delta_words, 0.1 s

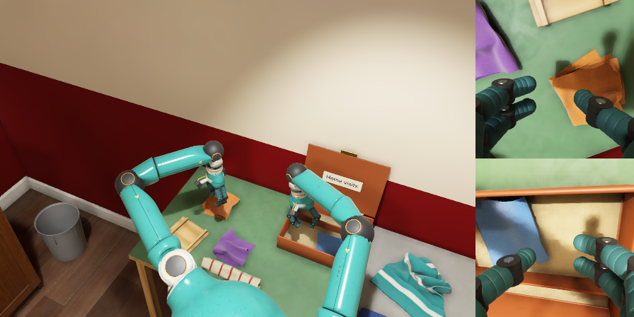R 250 1212 1006, 21 97 -10, -88 23 42, 34, tips 0 -26 145, 12 25 147, -12 25 147. L -77 1190 1112, 1 100 0, -54 0 84, 34, tips 0 26 145, 12 -25 146, -12 -25 146. Base. Camera 1336, 0 66 75, 100 0 0

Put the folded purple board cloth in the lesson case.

R left 24 up 12 near 1 tipaway 1 tipleft 3 open 1t500500501i500499499m500500500 L right 1 up 2 away 23 ccw 7 open 1t500500500i500499500m500500501
